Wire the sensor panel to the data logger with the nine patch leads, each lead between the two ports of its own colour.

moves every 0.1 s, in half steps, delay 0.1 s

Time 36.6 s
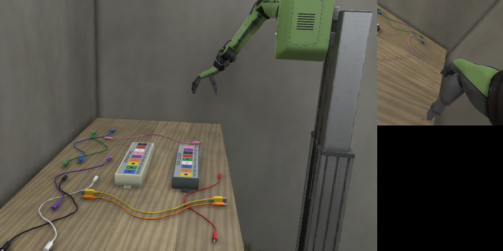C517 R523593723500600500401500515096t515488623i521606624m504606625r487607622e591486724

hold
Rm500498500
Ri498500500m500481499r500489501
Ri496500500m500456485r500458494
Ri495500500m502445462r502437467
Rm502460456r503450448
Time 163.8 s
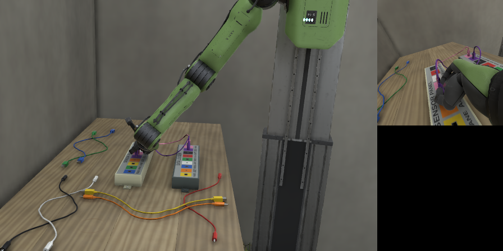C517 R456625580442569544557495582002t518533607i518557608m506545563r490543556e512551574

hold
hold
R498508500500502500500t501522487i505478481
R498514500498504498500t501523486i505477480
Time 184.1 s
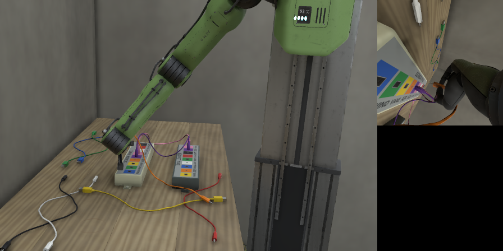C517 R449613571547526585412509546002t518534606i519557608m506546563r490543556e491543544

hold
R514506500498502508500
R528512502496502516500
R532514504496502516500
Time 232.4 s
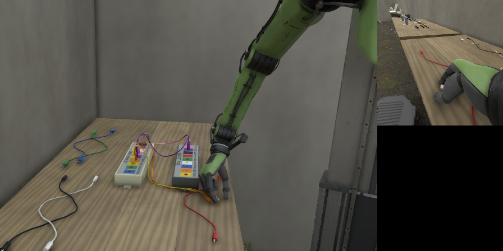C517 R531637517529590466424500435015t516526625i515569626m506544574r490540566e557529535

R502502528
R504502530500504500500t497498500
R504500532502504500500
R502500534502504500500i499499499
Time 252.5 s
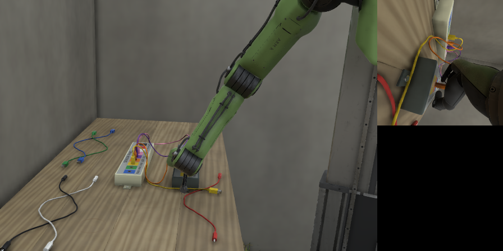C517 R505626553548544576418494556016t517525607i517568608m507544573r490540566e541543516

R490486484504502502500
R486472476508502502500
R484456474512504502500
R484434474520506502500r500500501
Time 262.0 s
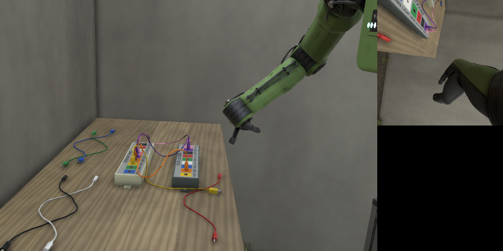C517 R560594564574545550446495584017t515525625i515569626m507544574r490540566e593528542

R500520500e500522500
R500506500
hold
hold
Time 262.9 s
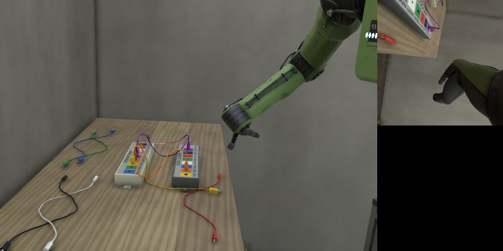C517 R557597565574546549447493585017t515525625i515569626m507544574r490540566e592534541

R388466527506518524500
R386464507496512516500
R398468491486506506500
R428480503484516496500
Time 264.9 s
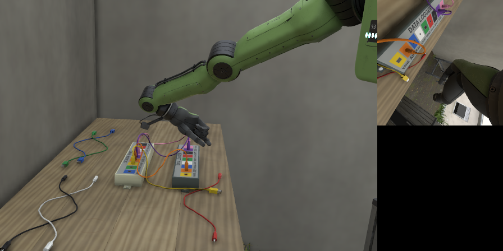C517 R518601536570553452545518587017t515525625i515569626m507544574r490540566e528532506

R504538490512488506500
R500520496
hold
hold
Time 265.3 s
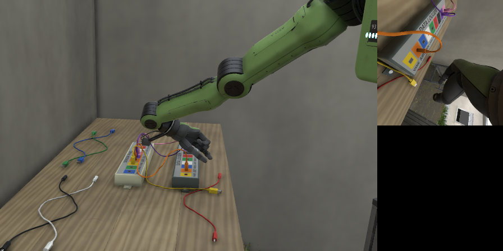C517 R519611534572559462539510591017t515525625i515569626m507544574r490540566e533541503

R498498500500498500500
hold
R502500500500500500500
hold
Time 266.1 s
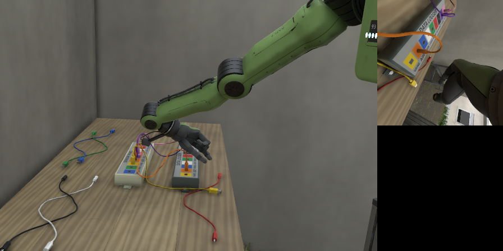C517 R519612534571560464540508591017t515525625i515569626m507544574r490540566e534542503

R516538494516492508500
R514534494512488508500
R510526494508486510500
R504520496508486512500
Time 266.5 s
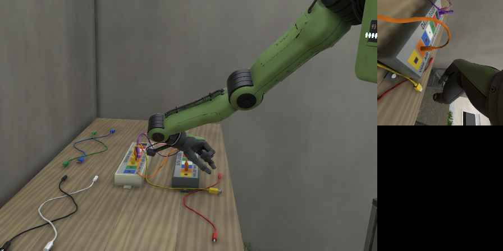C517 R523620533569567474536499593017t515525625i515569626m507544574r490540566e542550503

R504518496508488514500
R504524496508488516500
R506532496506488518500
R506538498502488516500
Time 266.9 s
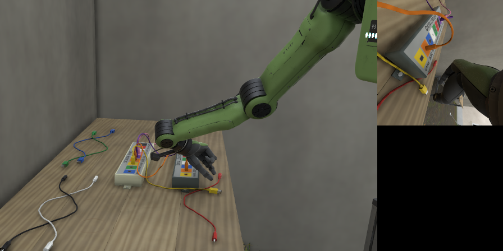C517 R524625532564576485527496596017t515525625i515569626m507544574r490540566e552555505

R504538498498490512500
R500532500498494508500
R500524500498496506500
R500518498498498504500
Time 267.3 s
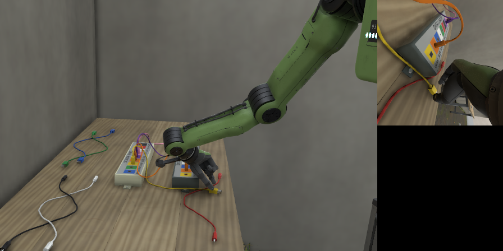C517 R525633532557581489520498598017t515525625i515569626m507544574r490540566e557558504

R500516498500500504500
R498514500
R500512500500502502500
R500508500
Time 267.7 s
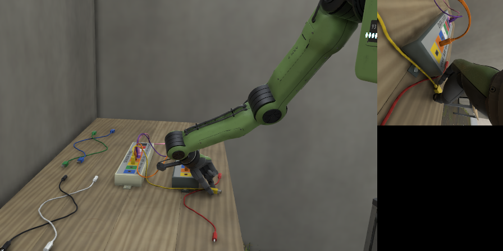C517 R525637532555583489520500598017t515525625i515569626m507544574r490540566e557559504

Rt501500500
hold
Rt502500500
Rt502505500i501496500
Rt501506500i500495500
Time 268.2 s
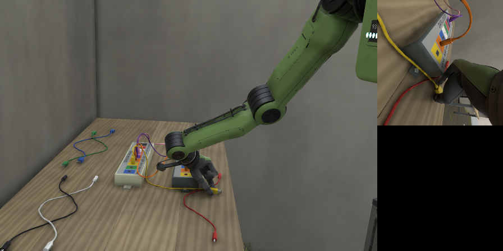C517 R524637532554583489521500598017t514525624i515569625m507544574r490540566e556558503

hold
Rt501506500i501493500
Rt501505500i501493500
Rt501505500i501492500
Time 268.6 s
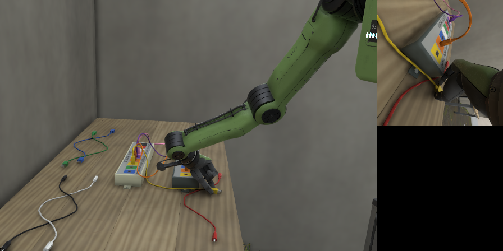C517 R524637533554583489521500598010t514531625i515567626m507544574r490540566e556558503

Rt501505500i502490499
Rt501505500i502489499
Rt500505500i501488499
Rt501504498i502490497
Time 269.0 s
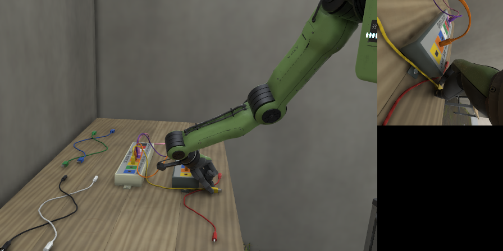C517 R524637533554583489521499598004t515535625i515563627m507544574r490540566e557558504

Rt501510496i502486495m500500497r500500498
Rt502515494i504481492r500500497
Rm500500497r500500497
Ri503480493m500500497r500500497
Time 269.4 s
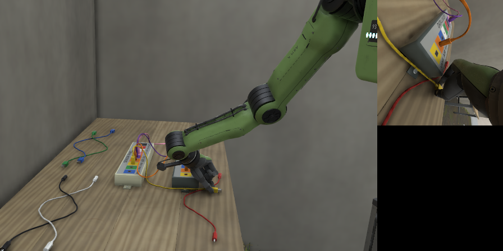C517 R525637533554583489521499598002t515536624i515562627m507544572r490540564e557558504

Rm500500497r500500497
Rm500500497r500500497
hold
R498506496t502517494i504477492m500500497r500501497
R498498496500502496500t503526489i506469486m500500497
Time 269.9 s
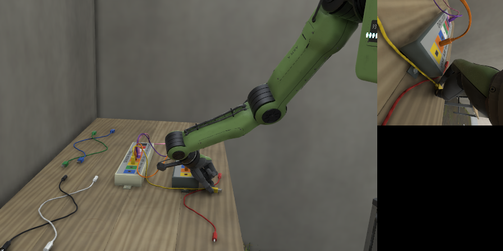C517 R525637533554583489521499598002t515536624i515562626m507544568r490540560e557558504

R498486498500504494500t504529487i507466484m500500497r500501498
R496472502502508490500t503527488i506470486m500500497r500501498
R496460504502510488500t502519493i504478492
R498448510502512484500t502515495i503483494m500501498r500501499
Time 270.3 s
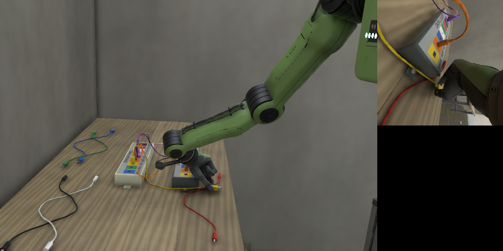C517 R524634533557581488524498597001t515536624i515561626m507544565r490542557e555558503

R498440516498512478500
R496444520492514476500
R498452520486516476500t502517494i503481493
R498448524478516478500t502515495i503483494
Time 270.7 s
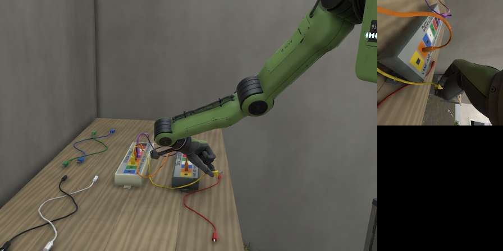C517 R524622535567571480532496595003t515535624i516561626m507545563r490543556e547552505

R498438530472510480500
R494434540464496486500
R492438546460482490500
R492452544464470494500t502517494i502481493
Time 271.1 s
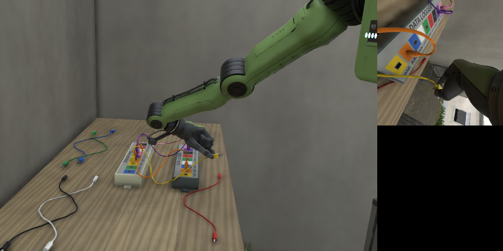C517 R523608541575555463538511592003t515535624i517561626m507545563r490543556e535540508

R490468538470462496500
R488482530478458498500t502515495i501483494
R488490526486456500500
R492494520494458502500
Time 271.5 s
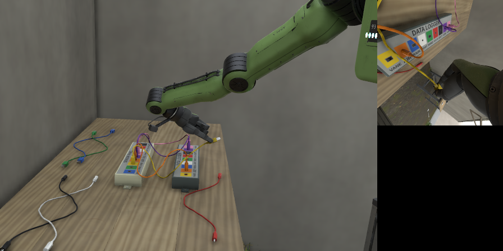C517 R522600550585545472514532594003t515535624i516561626m507545563r490543556e539539513

R494496516500460502500
R498496508502462504500
R500494502504462504500
R502492496504462502500
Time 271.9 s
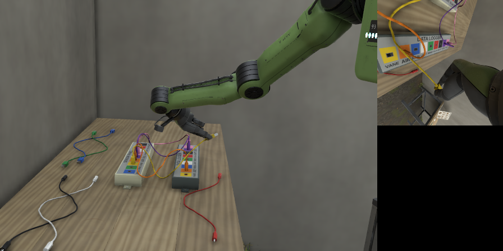C517 R520599555589546499484533593003t516535624i515561626m507545563r490543556e550545518

R506492494500460500500
R506490510494462490500
R506490526490464478500
R504492532488464474500
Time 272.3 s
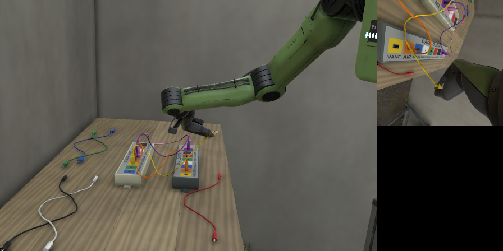C517 R521597556586544525458534584003t516535624i515561626m507545563r490543556e561547524

R502494528488462474500
R504494526490460474500
R506494524492460472500
R508496524492462472500
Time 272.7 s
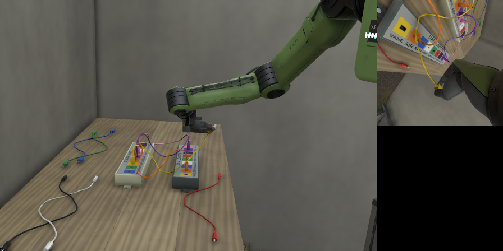C517 R522595564583530547444551566003t516535624i515561626m507545563r490543556e565545528

R506496524494462470500
R506494524494462468500
R506494524496464468500
R508494524496464466500
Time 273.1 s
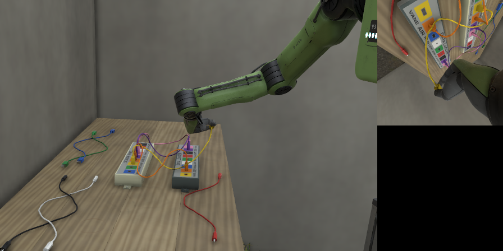C517 R523593570571516568442567545003t516535624i515561626m507545563r490543556e570543531

R508492524498464466500
R508490524498466466500
R508492526500466464500
R508492526500466462500
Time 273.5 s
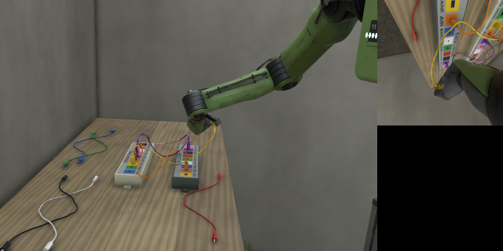C517 R524591576553502585451582529003t516535624i515561626m507545563r490543556e574540535

R508490524502468462500
R506490522502470462500
R506490522502470462500t500516494
R506492524504470460500
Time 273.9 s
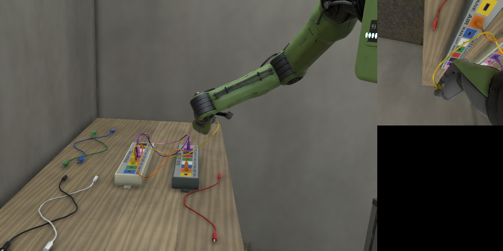C517 R525589582529489595471594519003t516535624i515561626m507545563r490543556e578536539

R506492524504472460500
R506490522504472460500t501515495i503482494
R504492520504472460500
R504494520504474458500
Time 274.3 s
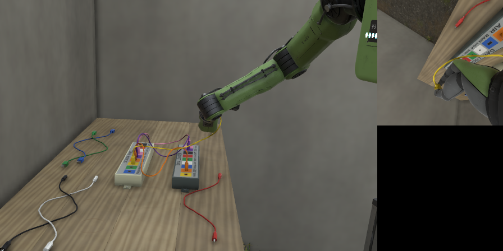C517 R525587587503482598496598518003t516535624i515561626m507545563r490543556e581531542

R504494520506474458500
R504496518506474458500
R504498516504474458500
R504502516504474458500t501518494i504479492
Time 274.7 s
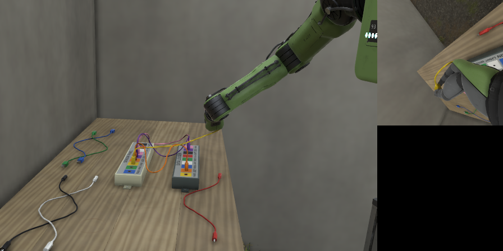C517 R525586591477483596523595523003t516536624i515561626m507545563r490543556e583527545

R504504514504476462500t502521492i505476490
R504504512504482468500t502524490i505473488
R504502508504486476500t503526489i506470487
R504500504502492488500t503529487i507468485
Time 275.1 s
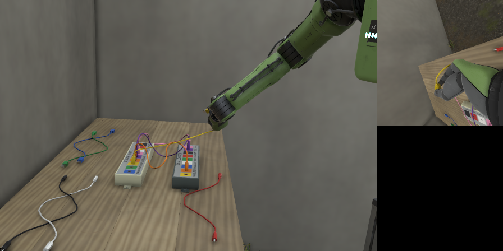C517 R524587594458490590544584530002t516536624i515561626m507545562r490543556e584524546

Rt503530486i507467484
hold
hold
hold
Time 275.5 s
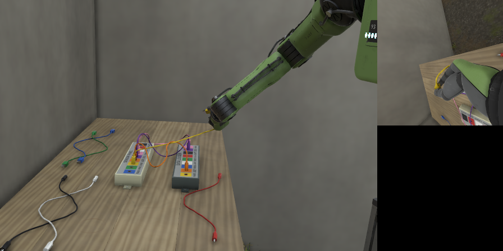C517 R524587595454492588547582532001t516536624i515561626m507545562r490543556e584524546

B497500503
B489500514
B477499531
R504498498 B466499546
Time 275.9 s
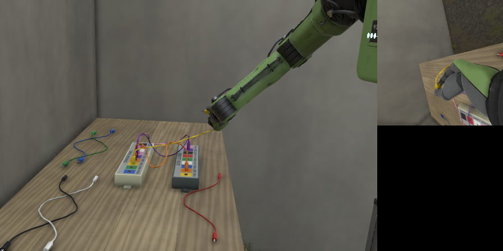C517 R523587593452492587547582534001t516536624i515561626m507545562r490543556e584524547

R504498498500498500500t502527488i506469486 B457498557
Rt501519493i504477491r500501499 B451497566
R498500500t500514496i503482494 B447496571
B447496569
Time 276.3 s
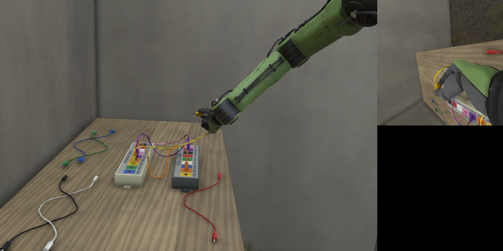C517 R514587580436492577540582542002t516536624i515561626m507545562r490543555e583523546

Rt500515495 B449497565
Ri503481494 B455497558
B463498549
R498500498 B473499535
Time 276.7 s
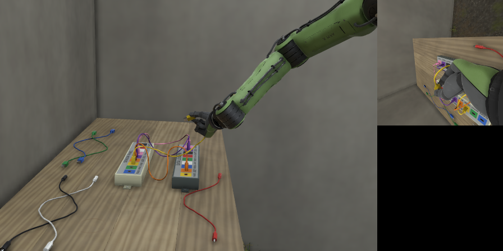C517 R507587566423492563531582549003t516535625i515561627m507545562r490544555e581524545

R498502498 B484499519
hold
R498502500
hold
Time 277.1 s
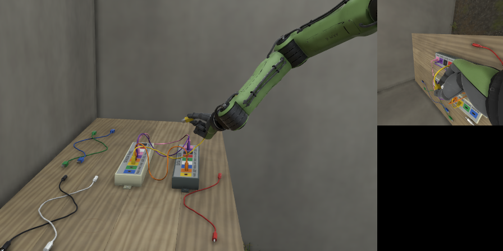C517 R506587562420492559528582550003t516535625i515560627m507545562r490544555e581524545

hold
hold
R504494494506494492500
R504488486516488482500
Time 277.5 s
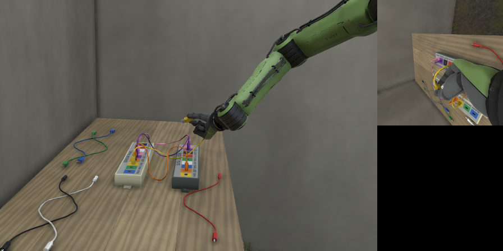C517 R506587562419492559529581551003t516535625i515560627m507545562r490544555e581523545

R504482480522484474500
R504480478526480470500
R506478476528478468500
R506478476530478466500
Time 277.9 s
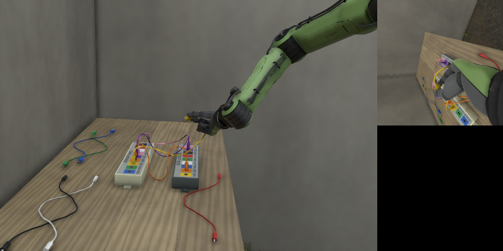C517 R506583557411501546536564568003t516535625i515560627m507545562r490544555e580520546

R504478476530480468500
R502478474530480468500
R502480472530478468500
R502480470530478468500
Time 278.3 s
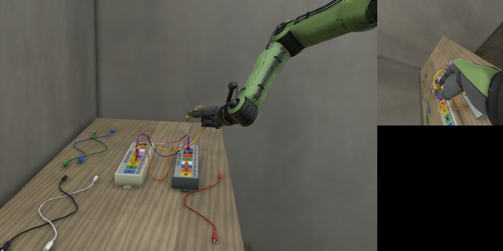C517 R507580551407515533537538585003t516535625i515560627m507545562r490544555e578515547

R502480470530478468500
R502482472528480470500
R500486476524484476500
R500490480518488482500
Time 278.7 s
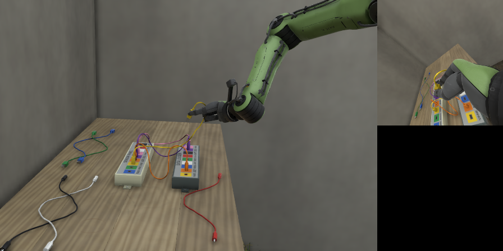C517 R507577544408531524528510595003t516535625i515560627m507545562r490544555e574510546

R500492484514490486500
R500494488510492490500
hold
R500498498
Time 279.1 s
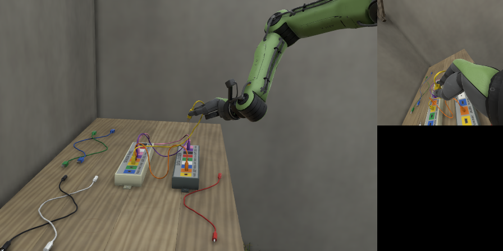C517 R507576541410538520522499598003t516535625i515560627m507545562r490544555e573508546

R500498500500500500500
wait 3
R500502498
R500512498e500514500
R502528500e500528500
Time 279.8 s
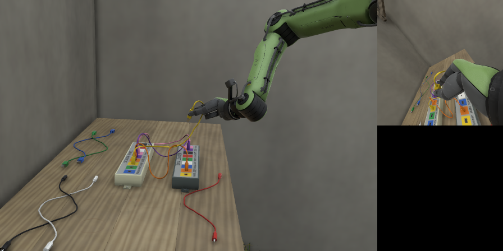C517 R507576541410538520522499598003t516535625i515560627m507545562r490544555e573508546

R502542500e502540500
R500552498e504548502
R500556498e506552502
R500552498e504550502
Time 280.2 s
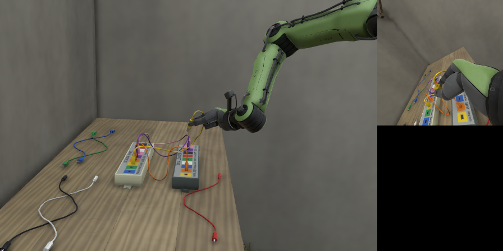C517 R507585541410539520522500598003t516535625i515560627m507545562r490544555e573516546

R500546498e502546500
R500546498e500544500
R500548498e500544500
R500548500e502546500
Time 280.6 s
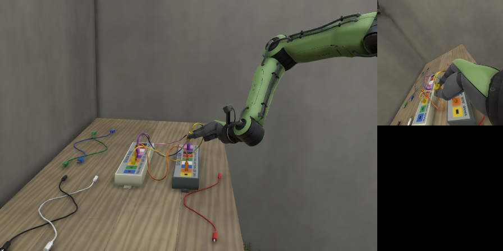C517 R507596541410539520522500598003t516535625i515560627m507545562r490544555e573526546

R500546500e502544500
R502546498e500544500
R502540498e498542500
R500526498e496532498
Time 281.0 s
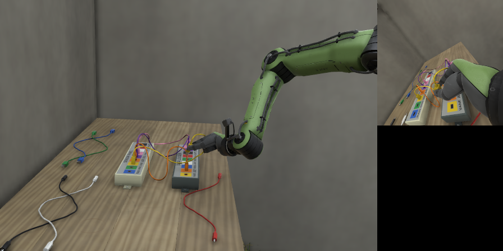C517 R507606541410539520522500598003t516535625i515560627m507545562r490544555e573536546

R498512498e498516498
hold
R502498500
hold
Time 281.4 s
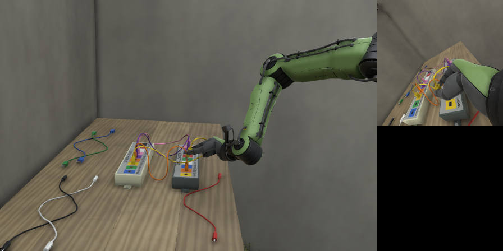C517 R507608541410538520522499598003t516535625i515560627m507545562r490544555e572541546

hold
R496512500504494490500
R494522502508486480500
R494526502506486480500
